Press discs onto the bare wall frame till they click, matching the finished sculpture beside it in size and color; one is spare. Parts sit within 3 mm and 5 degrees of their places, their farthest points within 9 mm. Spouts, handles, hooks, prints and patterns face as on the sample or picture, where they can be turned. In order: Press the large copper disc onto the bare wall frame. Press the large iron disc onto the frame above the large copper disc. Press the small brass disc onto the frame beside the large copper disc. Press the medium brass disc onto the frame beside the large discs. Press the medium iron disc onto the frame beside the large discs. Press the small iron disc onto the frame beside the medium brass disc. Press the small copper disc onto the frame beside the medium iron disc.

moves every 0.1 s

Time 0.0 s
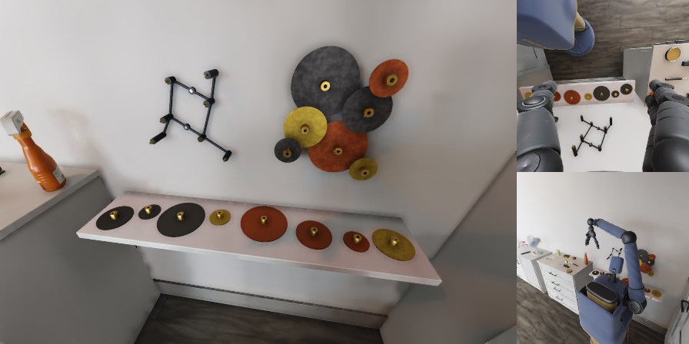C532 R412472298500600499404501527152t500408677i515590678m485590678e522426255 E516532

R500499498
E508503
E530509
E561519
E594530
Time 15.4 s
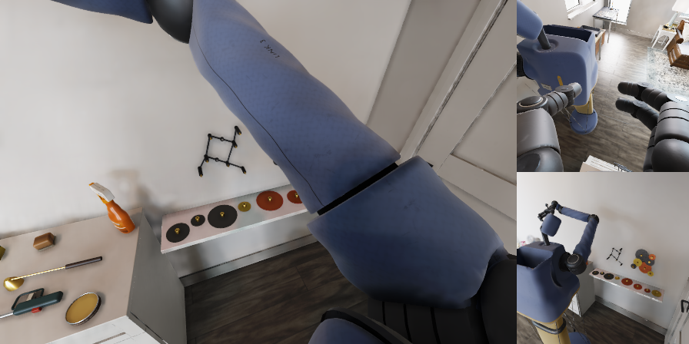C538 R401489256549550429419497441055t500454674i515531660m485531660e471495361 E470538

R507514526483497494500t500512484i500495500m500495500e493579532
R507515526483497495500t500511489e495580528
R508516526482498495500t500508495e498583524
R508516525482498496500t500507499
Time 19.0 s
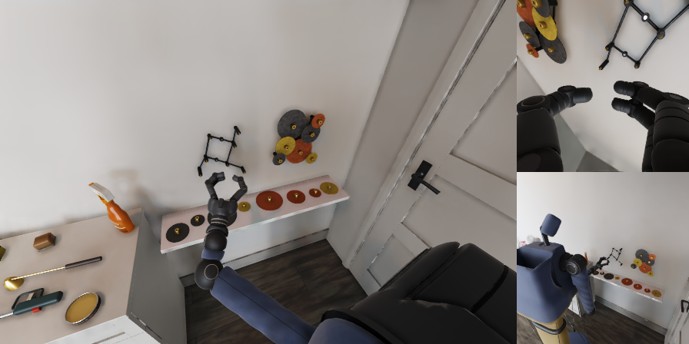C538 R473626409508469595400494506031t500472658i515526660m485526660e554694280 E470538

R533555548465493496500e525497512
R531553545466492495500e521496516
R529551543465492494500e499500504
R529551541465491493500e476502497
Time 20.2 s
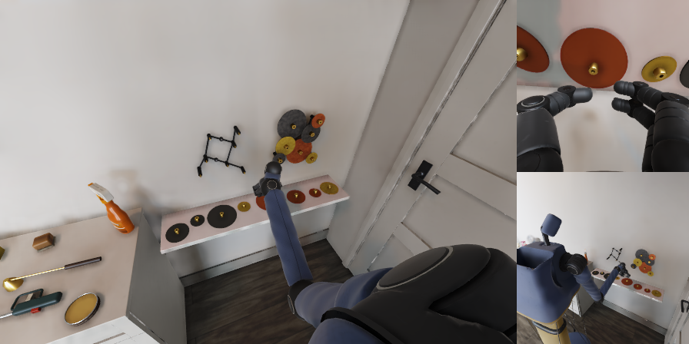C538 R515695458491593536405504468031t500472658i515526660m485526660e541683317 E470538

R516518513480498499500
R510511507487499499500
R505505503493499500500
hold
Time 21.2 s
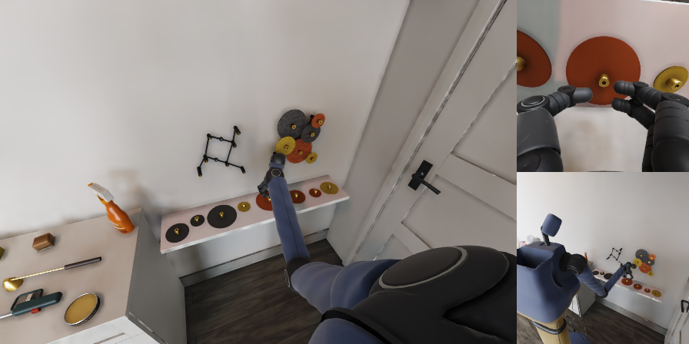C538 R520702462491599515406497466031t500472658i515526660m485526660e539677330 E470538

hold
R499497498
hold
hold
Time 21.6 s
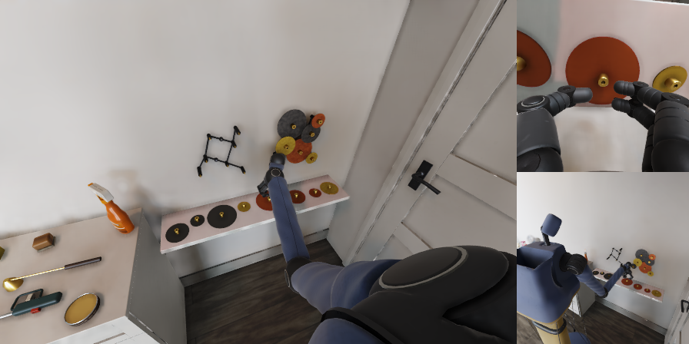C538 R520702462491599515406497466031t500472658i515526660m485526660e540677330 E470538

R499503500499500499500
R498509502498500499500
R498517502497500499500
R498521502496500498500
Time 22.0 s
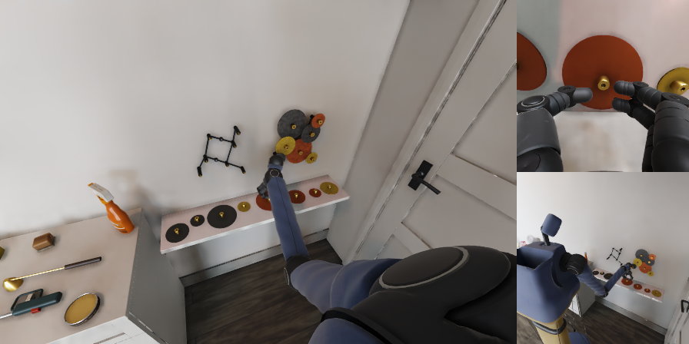C538 R520708463493599511406497466031t500472658i515526660m485526660e539676331 E470538

R499520500497500498500
R500516499
R500511498
R500505498
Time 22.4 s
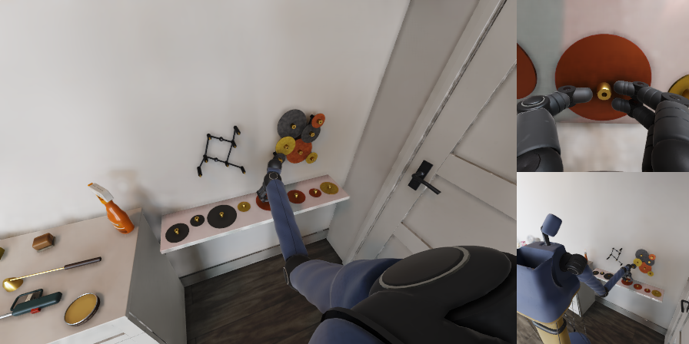C538 R520714463494599509406497466031t500472658i515526660m485526660e539675332 E470538

hold
hold
hold
R499500499
R498502499500500501500
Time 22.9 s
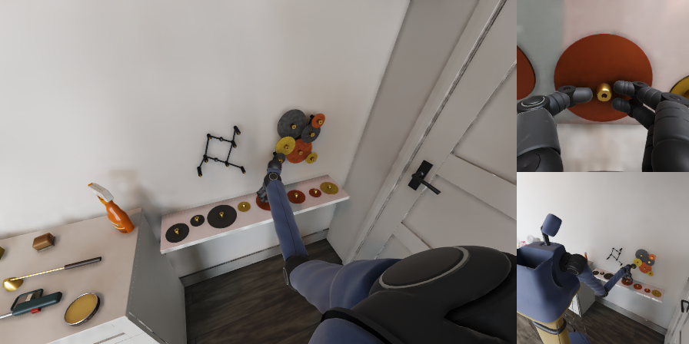C538 R520715464494599509406497466031t500472658i515526660m485526660e538676331 E470538

R498503499
R499502499
R500502498
R500502498
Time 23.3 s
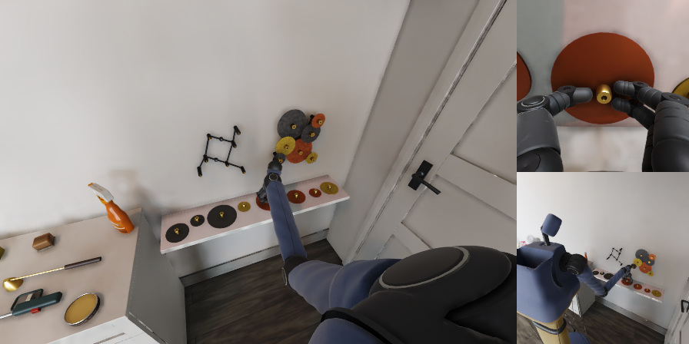C538 R519717464493599509406497466030t500472658i515525660m485526660e537676331 E470538

R499502498
R499502499
R500498499
Ri500501501
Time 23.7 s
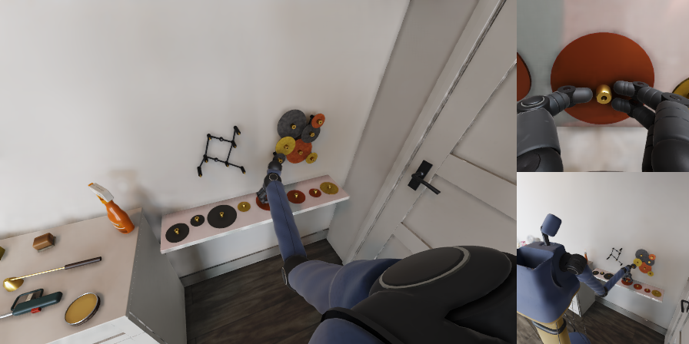C538 R520717464493599509406497466031t500472658i515526660m485526660e537676331 E470538

hold
hold
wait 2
R499498498t500505500i500495500m500495499
Rm500495500
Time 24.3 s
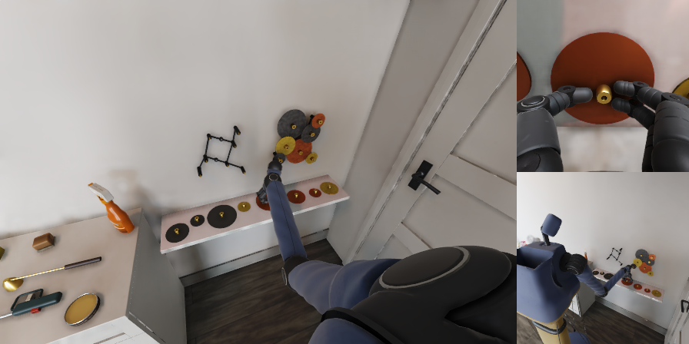C538 R519717464493599509406497466029t500473658i515525660m485525660e537676331 E470538

Rt500505500m500495500
Rt500498500i500495500m500495500
Ri500495500m500495500
Rt500497500m500495500
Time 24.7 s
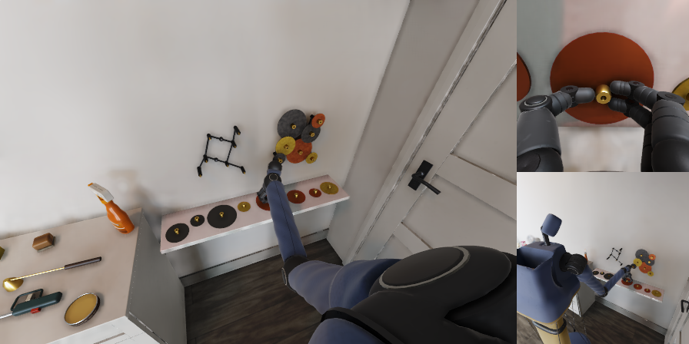C538 R519717464493599509406497466021t500475658i515519660m485519660e537676331 E470538

Ri500495500m500495500
Ri500495500m500495500
Ri500495500m500495500
Ri500495500m500495500
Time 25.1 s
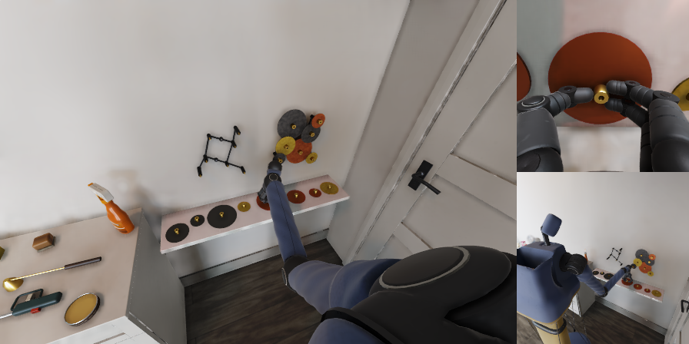C538 R519717464493599509406497466017t500474658i515514660m485513660e537676331 E470538

Ri500501500m500495500
Rt500504499i500499499m500499499
Rt500509498i500497498m500497498
Rt500511496i500494497m500496496
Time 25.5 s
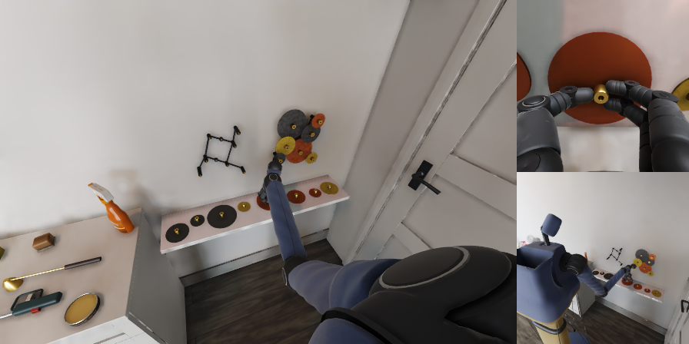C538 R519717464493599509406497466014t500476659i515513660m485511660e537676331 E470538

R500496498m500495496
R499491497502500500500t500509496i500491496m500493496
R498482494506501499500t500509496m500493497
R495473489512501498500
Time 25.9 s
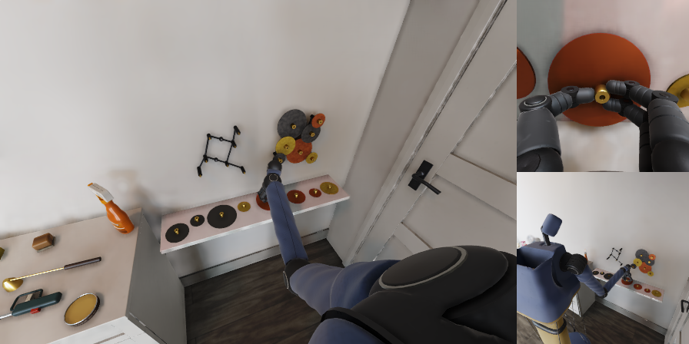C538 R519712462494599515406499466012t500477658i515514661m485510659e538677328 E470538

R492467483518502498500i500490495
R487463478522502498500t500510496
R482461476523503499500t500511495i500489494m500493496
R478462476524503500500i500488494m500492496
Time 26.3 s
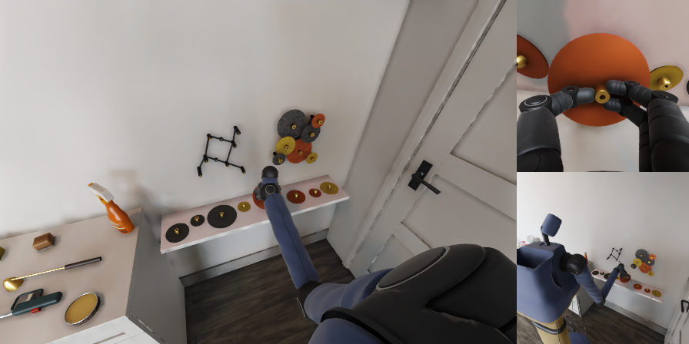C538 R512697454497590544405511472012t500477658i515514661m485510660e549685313 E470538

R476464477525503501500i500488493
R474464477525503503500e543505476
R472463477524502506500e536502480
R470463478523500508500e524503479
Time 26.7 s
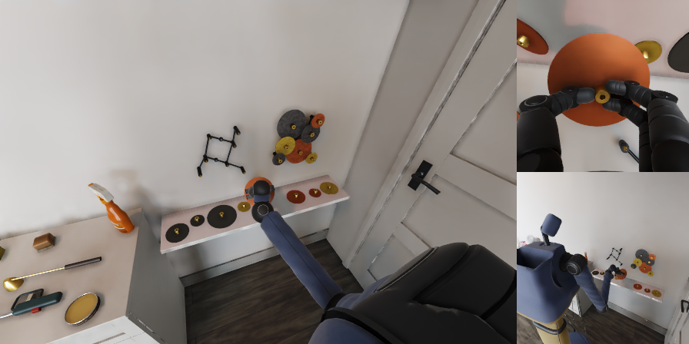C538 R500682445495569573403514480012t500477658i515514661m485510660e570687304 E470538

R468463480523499509500e509507473
R466464482523497510500
R465465485522495510500
R466466490522493511500
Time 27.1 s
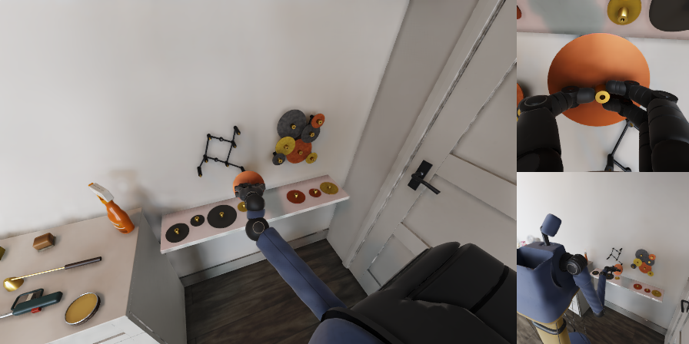C538 R486667439483541589403507478012t500477658i515514661m485510660e572690293 E470538

R467468495522492511500
R468470501521490511500
R469473508520489510500
R471478515519488509500
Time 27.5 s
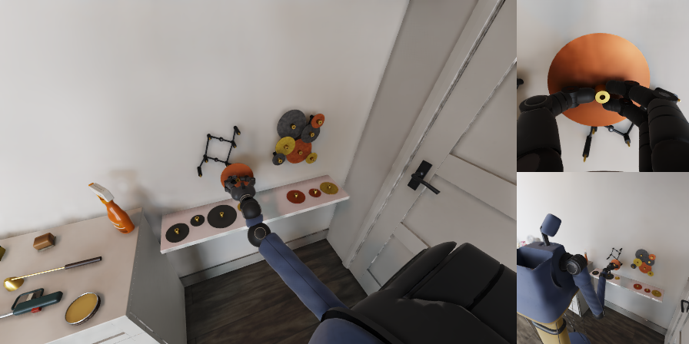C538 R472654441466511594406500466012t500477658i515514661m485510660e576690290 E470538

R476484519516490507500
R482489522511493504500
R487493520506496502500
R492496515503498501500i500487492m500493497
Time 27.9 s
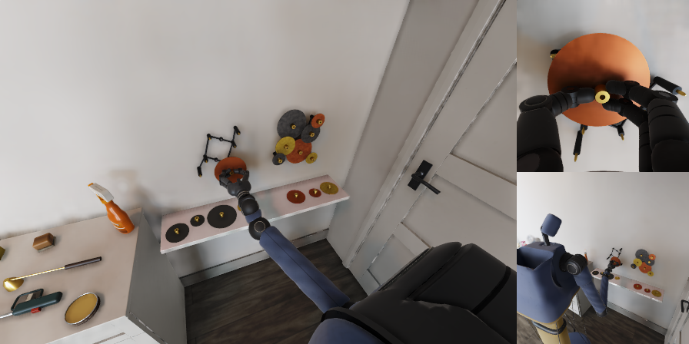C538 R465650449458496591409500458012t500477658i515514661m485510660e577687298 E470538

R496497508
R499498503
hold
hold
hold
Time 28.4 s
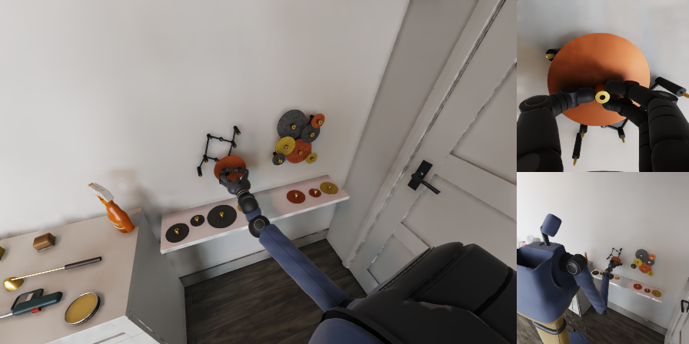C538 R464650451458496591409500458012t500477658i515514661m485510660e576687300 E470538

hold
R498498499
R497496500
R495495501500499499500
R495495501
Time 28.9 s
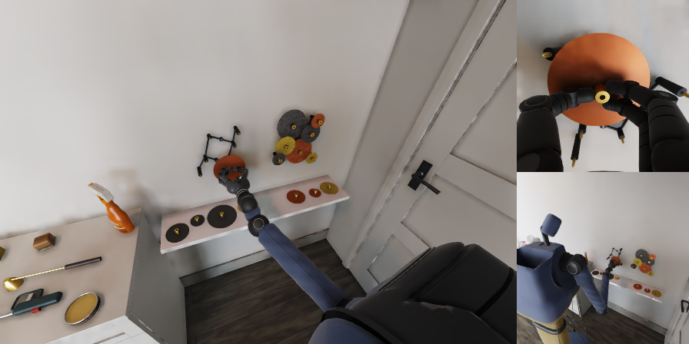C538 R463650452457496590410500457012t500477658i515514661m485510660e576687301 E470538

R495496501
R496497502
R497498503
R497498503
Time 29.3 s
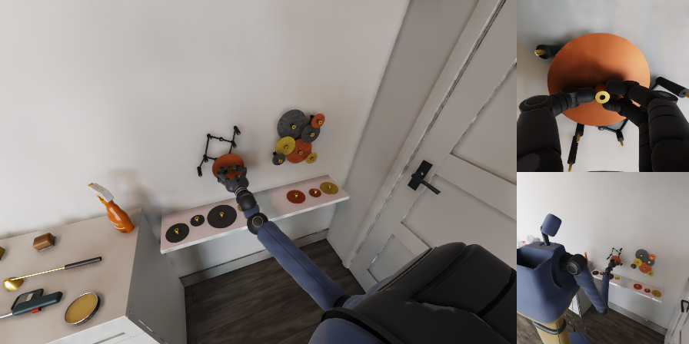C538 R462649453457496590410501457012t500477658i515514661m485510660e575686303 E470538

R497498503i500486491m500494497
R498498504
R498498504
R498497504
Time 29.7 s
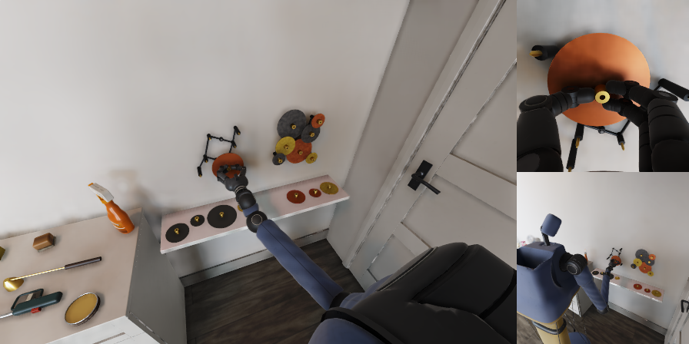C538 R461649456457496590410501457012t500477658i515514661m485510660e573686305 E470538

R497498503
R497498503
R498498503
R498498503
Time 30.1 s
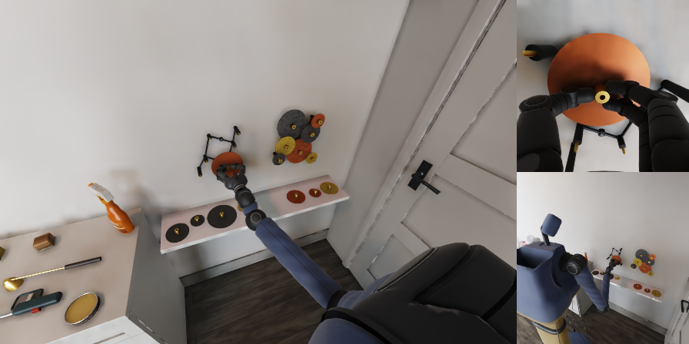C538 R460649458457496590410501457012t500477658i515514661m485510660e572686306 E470538

R498498503
R498498503
R497498504
R497498506
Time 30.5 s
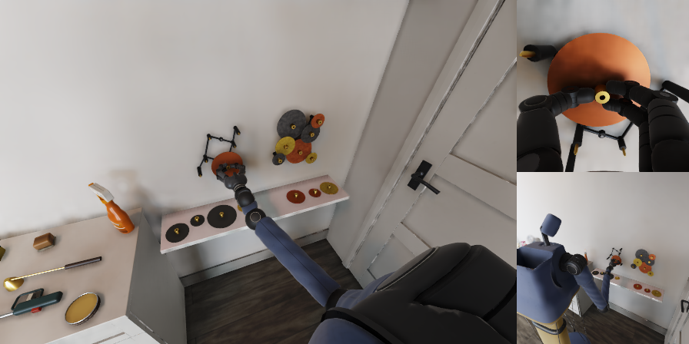C538 R460649459457496590410501457012t500477658i515514660m485510660e571686308 E470538

R497498507
R496498508i500489495m500492496
R496498509
R495498510
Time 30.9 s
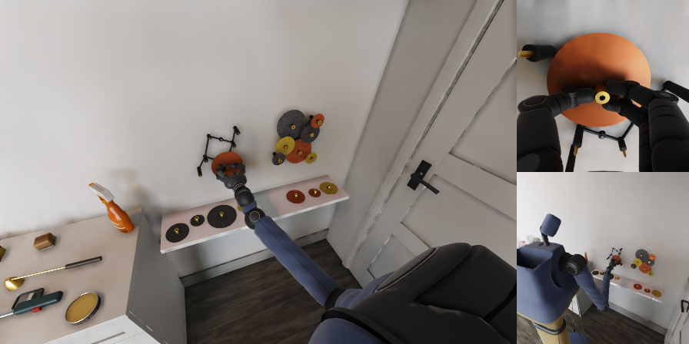C537 R459649460457496590410501457012t500477657i515514660m485510659e570686309 E470538

R499499499
hold
hold
hold
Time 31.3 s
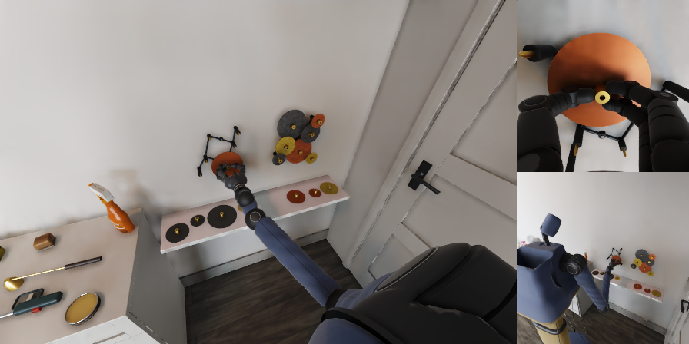C538 R460649459457496590410501457012t500477657i515514661m485510660e571686308 E470538

hold
hold
R499498497
R500498495
R500498495
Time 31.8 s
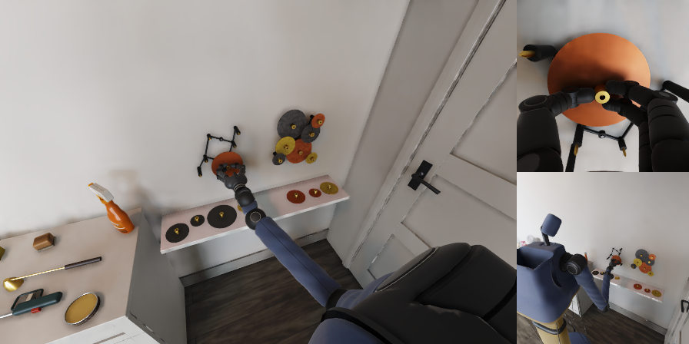C538 R460649458457496590410501457012t500477658i515513661m485510660e572685307 E470538

hold
hold
R500497498
hold
hold
hold
R500498498
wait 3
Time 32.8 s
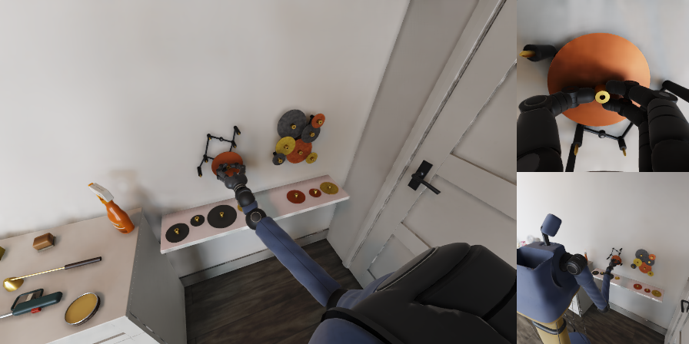C538 R460649458457496590410501457012t500477658i515514661m485510660e572685307 E470538

Rt500508497i500492496m500495497
R500498496t500502499i500498499m500498499
R500498495t500499500i500501500m500501500
Rt500498500i500502500m500502500
R500499496t500497499i500504499m500503499
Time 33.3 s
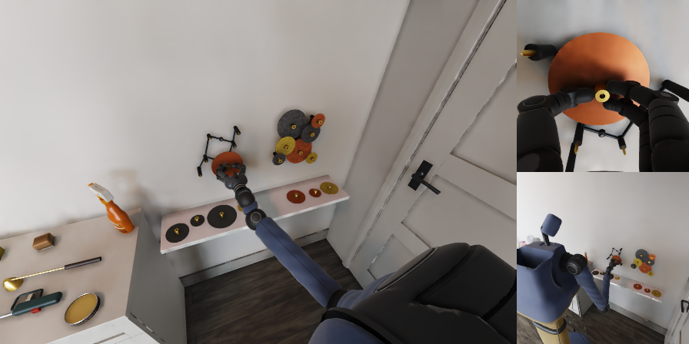C538 R460649458457496590410501457016t500475659i515516662m485511661e572686306 E470538

Rt500496499i500505499m500505499
Rt500491500i500512499m500517499
Rt500495501i500509500
Rt500500501i500506499m500510500
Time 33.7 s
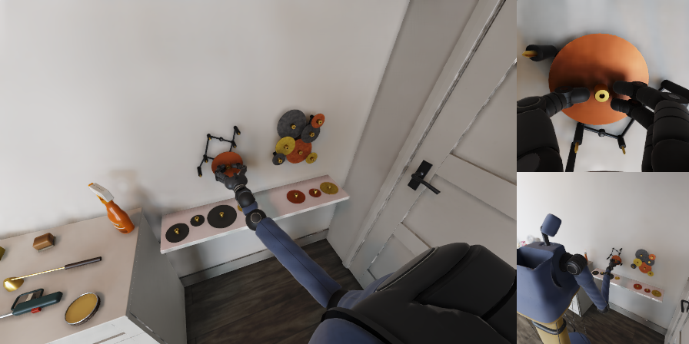C538 R460649458457496590410501457035t500468659i515525661m485526660e573686307 E470538

Rt500504500
hold
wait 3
R500498498
R500498497
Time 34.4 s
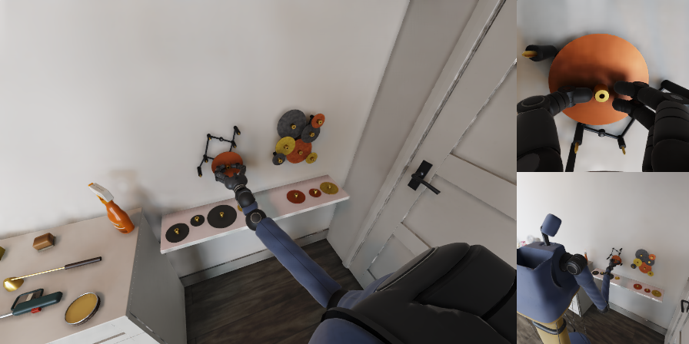C538 R460649458457496590410501457031t500472658i515526660m485526660e573686306 E470538

R500498496
R502499492
R503501486498500500500
R504504479492501497500
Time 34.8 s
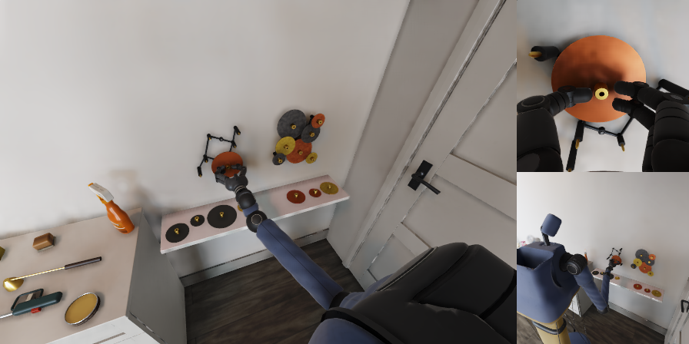C538 R461650455457497590410500457031t500472658i515526660m485526660e574686304 E470538

R503508474485501494500
R500515473480502492500
R497523475477503490500
R494527479475503490500
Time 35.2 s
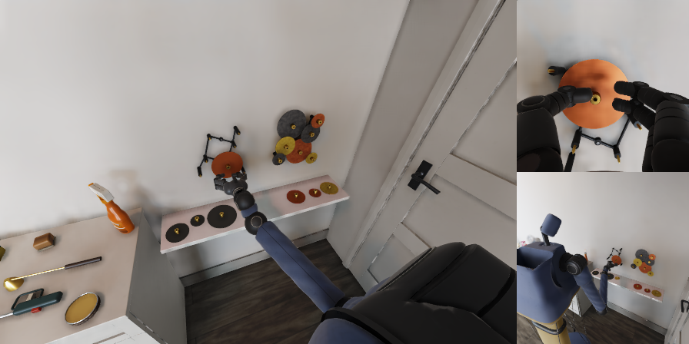C538 R462657445461525589408499460031t500472658i515526660m485526660e573687302 E470538

R492529482474502490500
R491530485474501489500
R490531487474501489500e455502510
R489530488474501489500e442503505
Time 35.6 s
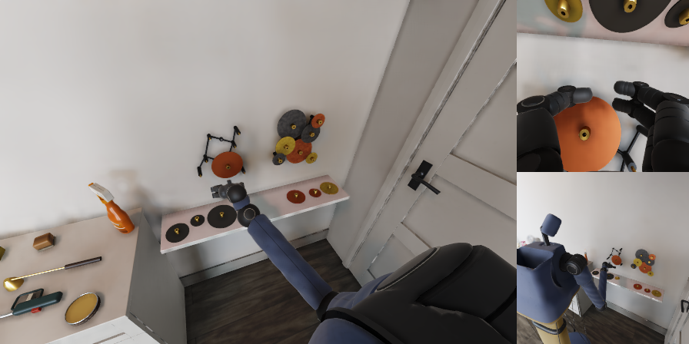C538 R459672438469560574407499462031t500472658i515526660m485526660e561687306 E470538

R489531488474501490500e434501503
R488531488474501490500
R489532490474500490500
R489533492474500490500
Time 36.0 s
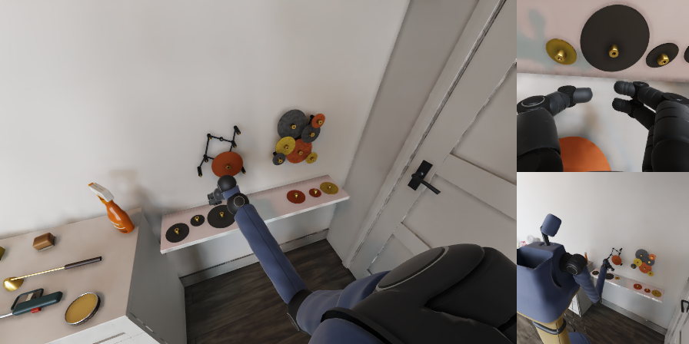C538 R456687433481586547407499464031t500472658i515526660m485526660e537687308 E470538

R489533493474500491500e451485521
R491531495475501492500
R493528497478501493500
R494523499482500494500
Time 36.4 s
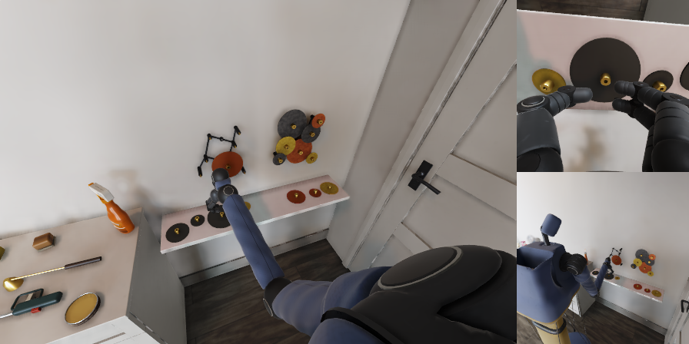C538 R453702431492599514406497465031t500472658i515526660m485526660e519681315 E470538

R495517501487500495500
R496511502492500497500
R498507501496500498500
R500503500
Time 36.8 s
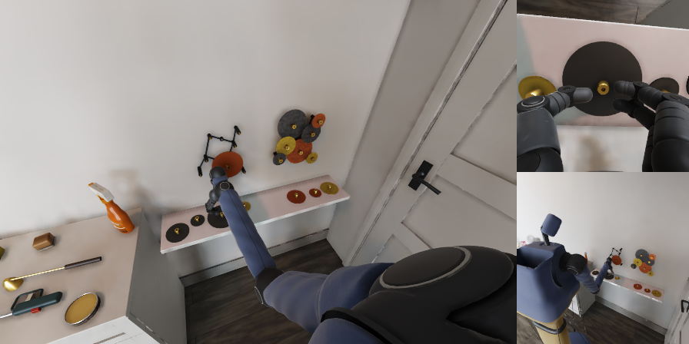C538 R452708431497600500406497465031t500472658i515526660m485526660e514676321 E470538

R500500499
hold
hold
hold
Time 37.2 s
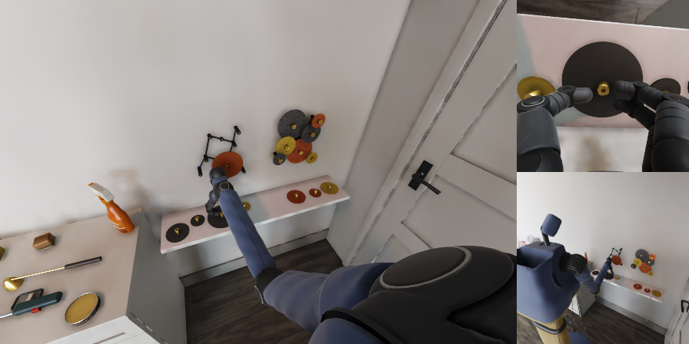C538 R452708432497600500406497465031t500472658i515526660m485526660e514676321 E470538

R499502501500501500500
R499507502
R499512502
R499515501499500500500
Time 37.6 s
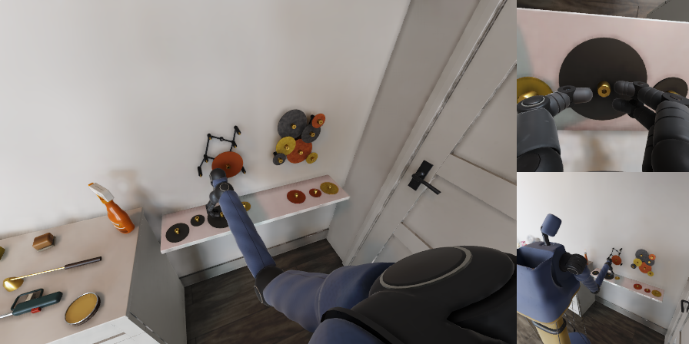C538 R452713433497600499406497466031t500472658i515526660m485526660e513676321 E470538

R499515499
R499512499
R500508498
R500503499
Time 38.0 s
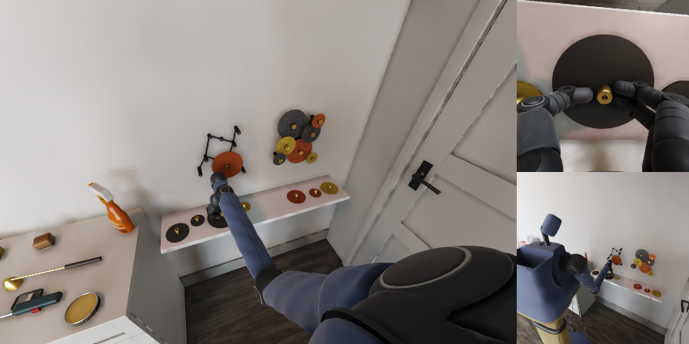C538 R451718433497600498406497466031t500473658i515526660m485526660e513676321 E470538

hold
hold
Rt500503501i500496500m500496500
Rt500504501i500495500
R500500498i500495500m500496500
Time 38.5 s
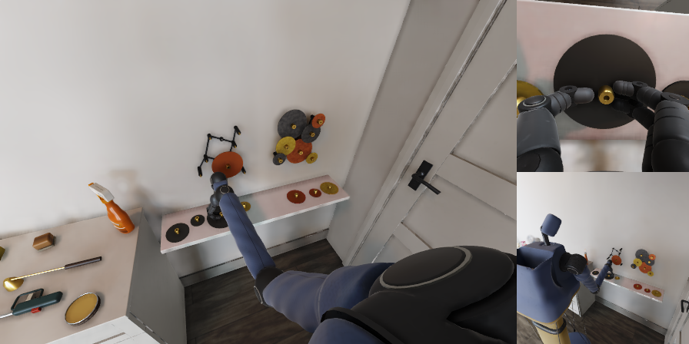C538 R451718433497600499406497466025t500476658i515523660m485524660e513676321 E470538

Rt500502501i500495500m500496500
Rt500502501i500500499m500496501
Rm500496501
Rt500503500i500501499m500495500
Rt500503501m500500499
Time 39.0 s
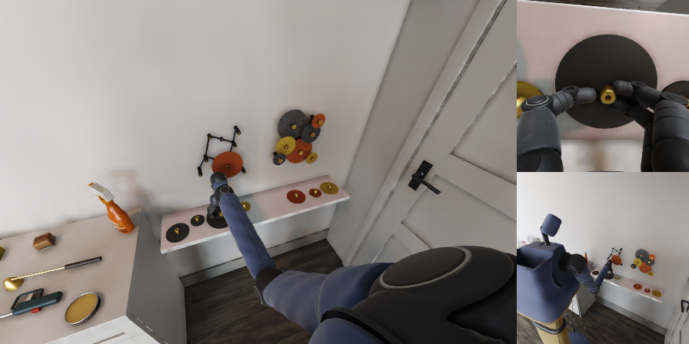C538 R451718433497600499406497466021t500478658i515523660m485520661e513676321 E470538

Rt500504500
hold
Rt500503500
hold
Rt500502501
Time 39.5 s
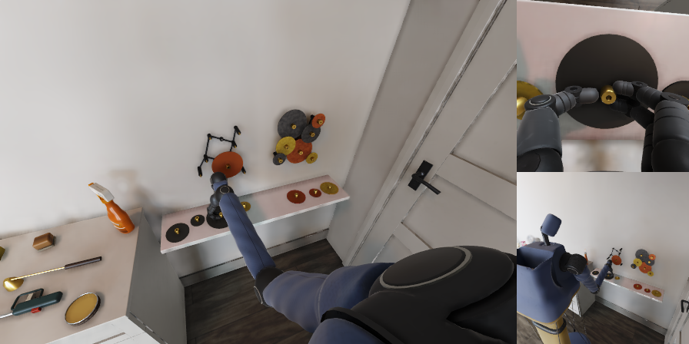C538 R451718433497600499406497466017t500483658i515524660m485521660e513676321 E470538

Rt500502501
hold
Rt500502500
hold
Rt500502500i500500501
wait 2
Rt500502501
Rt500498500i500498499
Rt500502498i500495498m500495498
Rt500506495i500491496m500492496
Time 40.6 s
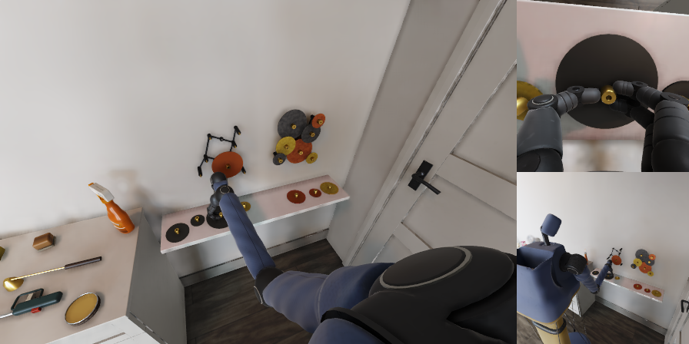C538 R451718433497600499406497466015t500485657i515524660m485521660e513676321 E470538

R500499498t500508496m500492497
R500493497501500500500
R501484496503500501500
R502470494508500505500i500492497m500493497
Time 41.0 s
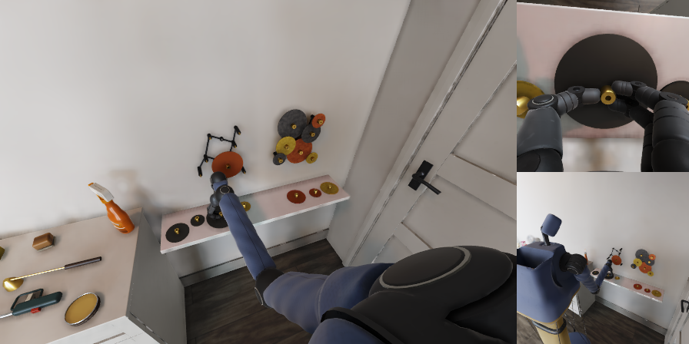C538 R452715432497600500406497466012t500486657i515522660m485519659e514677319 E470538

R504457491513500508500t500507496
R504446488517499511500
R504440488520499512500
R504438489521499512500
